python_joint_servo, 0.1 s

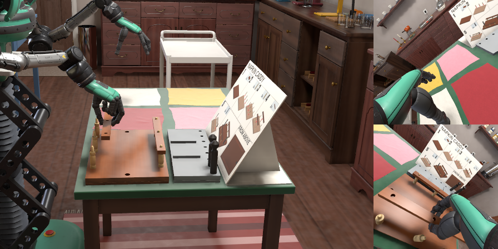R joints 12 72 -46 137 16 -67 72, 335 -221 882, 1 -1 -100, 100 -6 1, 18, tips 15 28 125, 24 60 126, 6 61 125, -10 43 56, -22 41 51. L joints 7 34 -1 129 28 -91 21, 417 262 992, 1 0 -100, -100 0 -1, 96, tips 15 12 123, 21 -106 124, 4 -106 125, -13 -107 122, -28 -104 102. Torso joints 324. Base. Camera 385 -1682 1406, 12 93 -34, 99 -12 3
right.servo_j([0.213, 1.249, -0.801, 2.384, 0.280, -1.165, 1.262])
right.gripper.move(0.018)
right.move_thumb(0.015, 0.028, 0.125)
right.move_index(0.024, 0.060, 0.126)
right.move_middle(0.006, 0.061, 0.125)
right.move_ring(-0.010, 0.043, 0.056)
right.move_little(-0.022, 0.041, 0.051)
left.servo_j([0.125, 0.591, -0.012, 2.253, 0.489, -1.596, 0.369])
left.gripper.move(0.096)
left.move_thumb(0.015, 0.012, 0.123)
left.move_index(0.021, -0.106, 0.124)
left.move_middle(0.004, -0.106, 0.125)
left.move_ring(-0.013, -0.107, 0.122)
left.move_little(-0.028, -0.104, 0.102)
torso.move(0.324)
base.move(0.000, 0.000, 0.000)

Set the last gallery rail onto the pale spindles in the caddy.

right.servo_j([0.147, 1.313, -0.811, 2.437, 0.222, -1.140, 1.333])
right.gripper.move(0.003)
right.move_thumb(0.019, 0.058, 0.113)
right.move_index(0.021, 0.043, 0.119)
right.move_middle(0.005, 0.048, 0.118)
right.move_ring(-0.011, 0.042, 0.056)
right.move_little(-0.021, 0.041, 0.051)
left.servo_j([0.125, 0.591, -0.013, 2.252, 0.489, -1.596, 0.369])
